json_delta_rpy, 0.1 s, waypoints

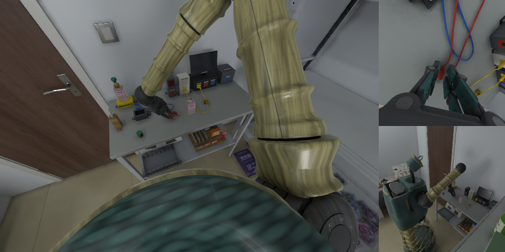R 675 -79 47, 25 -37 -90, 50 -74 44, 19. Base. Head -20 52. Camera 121 -26 613, 58 -21 -79, -34 -94 0

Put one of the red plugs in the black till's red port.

{"arm": {"position": {"x": 2.2, "y": -1.2, "z": -8.3}, "rotation": {"roll": 0.0, "pitch": 0.0, "yaw": -1.4}, "grip": 0.13}, "head": {"pan": 0.7, "tilt": -0.8}}
